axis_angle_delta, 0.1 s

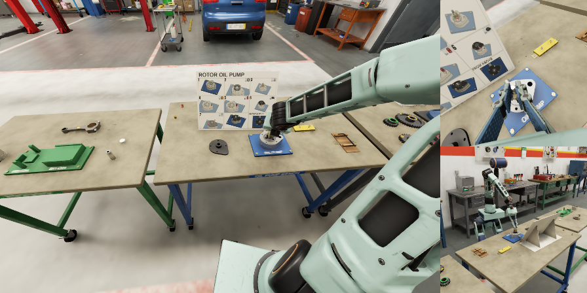R 584 25 118, 67 -8 -74, -14 -99 -2, 13. Base. Head 12 48. Camera -3 151 600, 65 14 -74, 21 -98 0

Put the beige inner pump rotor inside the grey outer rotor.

position: 0.1 -0.1 -0.1; rotation: -0.53 -0.48 -0.70 0.2; gripper: 0.7
head: -0.2 -0.1
